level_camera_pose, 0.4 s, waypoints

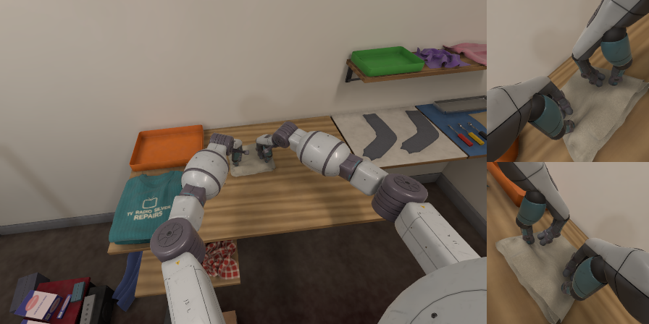R 50 858 882, -1 100 5, -52 -4 85, 12, tips 21 43 153, 30 75 155, 6 75 155. L -86 858 867, 0 100 5, -16 5 -99, 13, tips 21 -42 153, 30 -76 154, 6 -76 154. Base. Camera 1660, -5 71 71, 100 6 0
R512714471499600505448496585012t500500500i500500500m500500500 L478714467500600505484505401013t500500500i500500500m500500500 B500500500

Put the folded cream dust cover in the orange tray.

R513715467499600504448496585016t502495501 L479715463501600504484505401016t500504501i500499501m500500501 B501500500
